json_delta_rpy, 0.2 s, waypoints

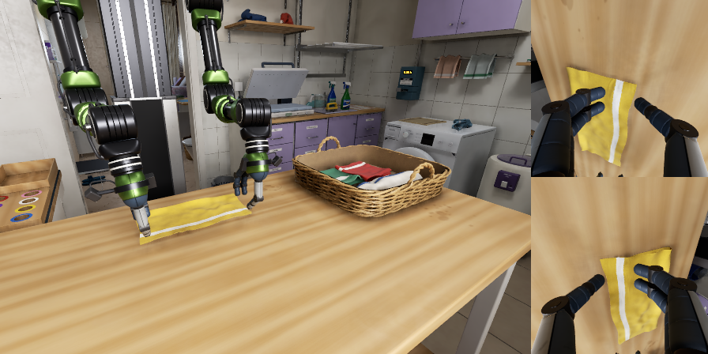R 556 -143 930, -33 11 -94, -94 2 33, 40, tips 0 -29 146, 12 28 147, -12 28 147. L 563 126 930, -33 -10 -94, 94 -2 -33, 40, tips 0 30 145, 12 -28 146, -12 -28 146. Base. Camera 1187 -195 1263, -79 49 -36, 53 85 0

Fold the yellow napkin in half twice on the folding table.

{"right": {"position": {"x": -1.5, "y": 0.5, "z": 21.0}, "rotation": {"roll": 0.1, "pitch": -6.7, "yaw": 0.0}, "thumb": {"thumb_x": 0.0, "thumb_y": -0.1, "thumb_z": -0.1}, "index": {"index_x": 0.0, "index_y": 0.5, "index_z": 0.2}, "middle": {"middle_x": 0.0, "middle_y": -0.1, "middle_z": 0.1}}, "left": {"position": {"x": -0.8, "y": -0.2, "z": 22.0}, "rotation": {"roll": 0.1, "pitch": -6.7, "yaw": 0.0}, "thumb": {"thumb_x": 0.0, "thumb_y": 0.3, "thumb_z": 0.3}, "index": {"index_x": 0.0, "index_y": -0.9, "index_z": -0.3}, "middle": {"middle_x": 0.0, "middle_y": -0.1, "middle_z": -0.1}}, "base": {"forward": 0.1, "left": 0.0, "turn_left": 0.0}}
